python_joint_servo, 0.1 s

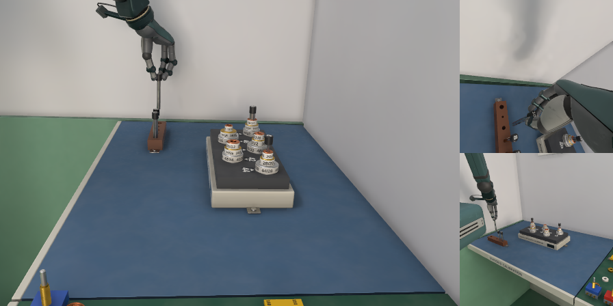R joints -19 49 102 -9 0, 620 210 172, 0 0 -100, 94 33 0, 9, tips 16 34 124, 24 58 125, 7 58 126. Torso joints 797. Camera 284 -807 356, 45 83 -34, 89 -46 5
arm.servo_j([-0.333, 0.858, 1.787, -0.153, -0.001])
arm.gripper.move(0.009)
arm.move_thumb(0.016, 0.034, 0.124)
arm.move_index(0.024, 0.058, 0.125)
arm.move_middle(0.007, 0.058, 0.126)
torso.move(0.797)

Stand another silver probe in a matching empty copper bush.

arm.servo_j([-0.279, 0.798, 1.799, -0.104, -0.002])
arm.gripper.move(0.000)
arm.move_thumb(0.016, 0.040, 0.123)
arm.move_index(0.023, 0.055, 0.124)
arm.move_middle(0.007, 0.055, 0.124)
